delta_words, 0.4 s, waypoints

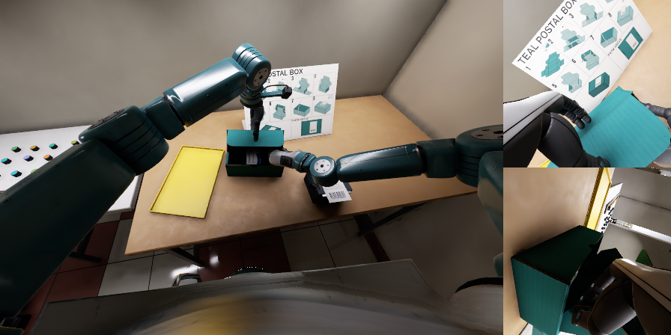R 96 473 430, 0 43 90, -100 0 1, 0, tips 15 28 123, 20 40 122, 5 40 120. L 14 384 428, 0 95 -32, -1 -32 -95, 61, tips 15 -9 125, 21 -85 126, 4 -85 125. Base. Head -6 54. Camera 1417, 0 81 59, 100 0 0

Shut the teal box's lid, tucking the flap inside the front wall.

R right 3 down 2 tipnear 1t500499500i500501500m500501500 L right 0 open 1t500500500i500500500m500500500 B500500500
